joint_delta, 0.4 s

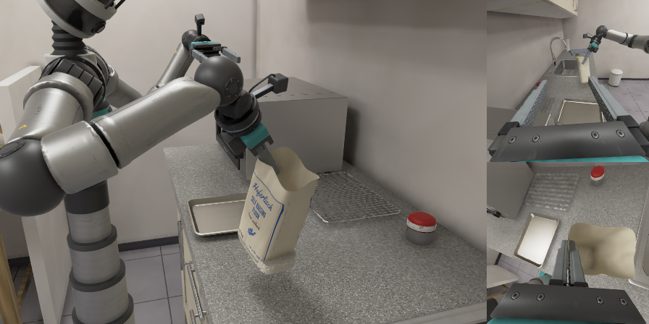R joints -38 76 56 122 -79 72 14, 364 -309 232, 50 39 -77, 24 -92 -32, 2. L joints 36 40 11 111 -64 87 -30, 376 144 379, 20 -97 -17, -98 -20 -1, 80. Torso joints 330. Camera 131 -953 496, 25 90 -35, 96 -27 0

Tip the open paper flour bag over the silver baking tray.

R523465464526641463515501
